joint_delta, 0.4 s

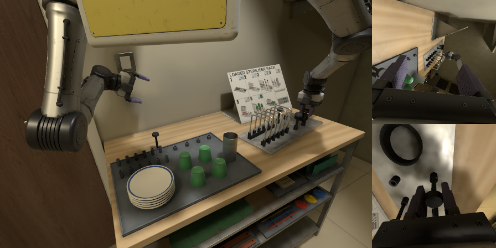R joints 54 45 -90 46 89 -54 -143, 536 -508 85, 0 -1 -100, -59 -81 0, 30. L joints -33 0 25 136 69 -72 21, 277 248 266, 65 -61 -45, 24 -39 89, 94. Torso joints 578. Base. Camera -425 -152 474, 86 25 -45, 25 -97 -6

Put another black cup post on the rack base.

R499500500499500501499524 L500500500500500500501500 B500500500
